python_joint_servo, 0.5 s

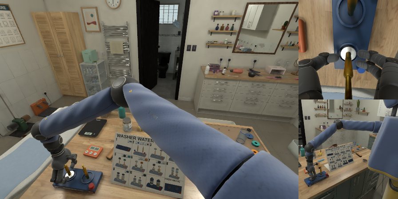R joints 92 -15 -119 71 -62 11 20, 717 317 53, 0 0 -100, -92 39 0, 47, tips 0 -36 159, 15 34 161, -15 34 160. Torso joints 856. Base. Camera 146 -23 836, 83 -22 -51, -25 -97 0
arm.servo_j([1.598, -0.259, -2.075, 1.232, -1.087, 0.185, 0.355])
arm.gripper.move(0.047)
arm.move_thumb(0.000, -0.036, 0.159)
arm.move_index(0.015, 0.034, 0.161)
arm.move_middle(-0.015, 0.034, 0.160)
torso.move(0.856)
base.move(0.000, 0.000, 0.000)

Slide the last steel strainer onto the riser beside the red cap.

arm.servo_j([1.747, -0.193, -1.975, 1.360, -1.170, 0.256, 0.395])
arm.move_index(0.015, 0.035, 0.161)
arm.move_middle(-0.015, 0.035, 0.160)
